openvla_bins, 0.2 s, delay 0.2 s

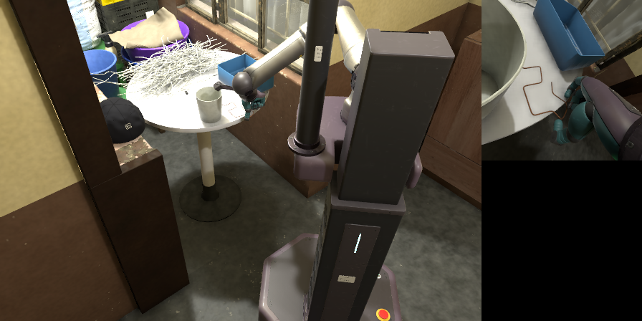R 36 -176 1510, 5 73 68, 27 -67 70, 31, tips 16 16 107, 16 79 107, 7 44 74, -10 40 66, -21 39 60. Camera 1629, -2 -73 -69

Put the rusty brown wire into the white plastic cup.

129 120 119 125 131 140 67 128 127 128 128 129 128 128 128 126 128 128 128 128 128 128
